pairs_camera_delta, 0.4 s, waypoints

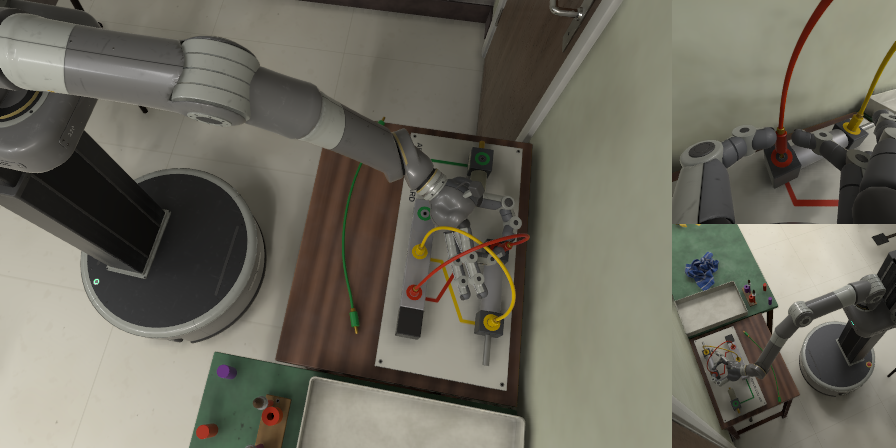R 331 43 947, 78 63 5, -59 76 -26, 18, tips 0 -22 158, 30 116 163, 0 19 160, -30 119 162. Camera 1008, -3 -34 -94

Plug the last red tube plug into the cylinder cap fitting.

position x=-3 y=-3 z=+1 grip=-11 thumb thumb_x=+0 thumb_y=+5 thumb_z=+0 index index_x=+0 index_y=+9 index_z=-7 middle middle_x=+0 middle_y=-5 middle_z=+0 ring ring_x=+0 ring_y=+6 ring_z=-5
